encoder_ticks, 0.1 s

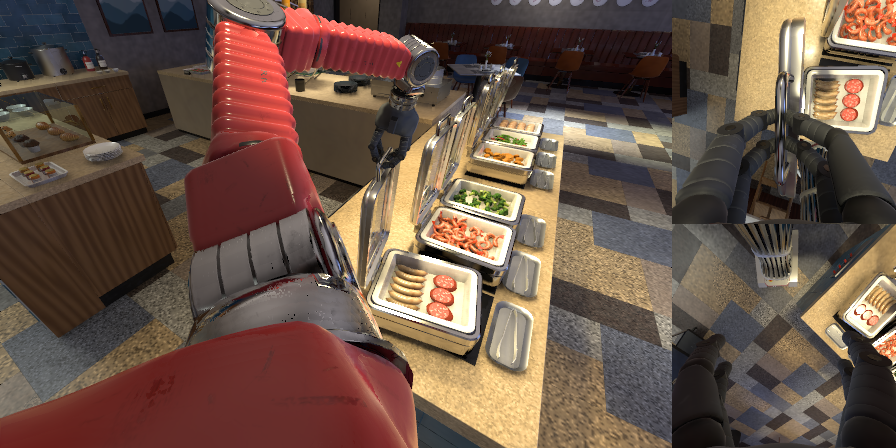R joints 128 4 -91 79 128 -98 -12, 391 74 710, 0 0 -100, 0 100 0, 126, tips 18 -74 147, 18 74 147, -18 74 147, -18 -74 147. L joints 17 113 -32 87 -81 79 -48, 299 744 511, -5 24 -97, 81 -56 -18, 0, tips 18 3 145, 18 -8 147, -18 -5 146, -18 5 146. Torso joints 696. Camera 28 87 835, 17 78 -60, 98 -21 0
3509,2093,1008,2952,3499,935,1908,126,18,-74,147,18,74,147,-18,74,147,-18,-74,147,2247,3337,1684,3037,1123,2943,1502,0,18,3,145,18,-8,147,-18,-5,146,-18,5,146,696

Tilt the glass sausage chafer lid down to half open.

3507,2096,1007,2952,3499,935,1906,126,18,-74,147,18,74,147,-18,74,147,-18,-74,147,2131,3299,1841,3041,1086,2986,1566,0,18,-10,138,18,18,132,-18,16,133,-18,-16,133,696
